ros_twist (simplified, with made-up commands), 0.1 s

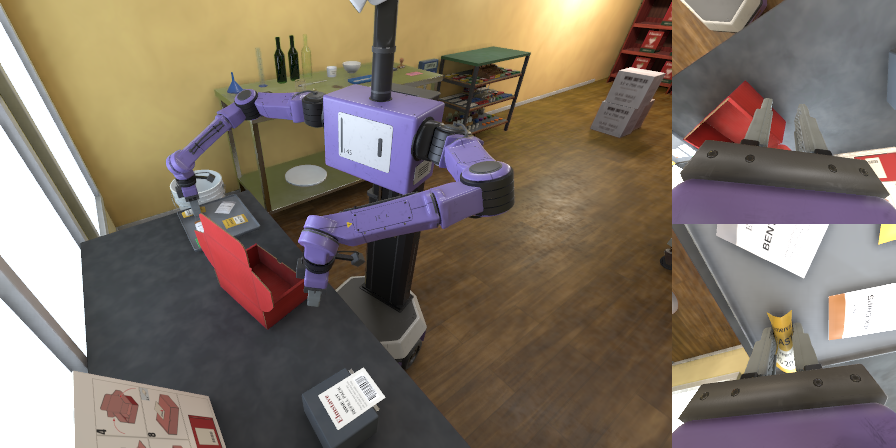R 453 -565 20, 0 0 -100, 39 92 0, 25. L 537 164 137, -1 -18 -98, 79 60 -12, 32. Base. Camera 908 563 763, -60 -52 -61, -65 76 -2

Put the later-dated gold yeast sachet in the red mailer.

right_twist: {linear: {x: 0.002, y: 0.009, z: 0.168}, angular: {x: 0.00, y: 0.00, z: 0.00}}
right_gripper: {position: 0.025}
left_twist: {linear: {x: 0.000, y: 0.000, z: 0.000}, angular: {x: 0.00, y: 0.00, z: 0.00}}
left_gripper: {position: 0.032}
cmd_vel: {linear: {x: 0.000, y: 0.000}, angular: {z: 0.00}}
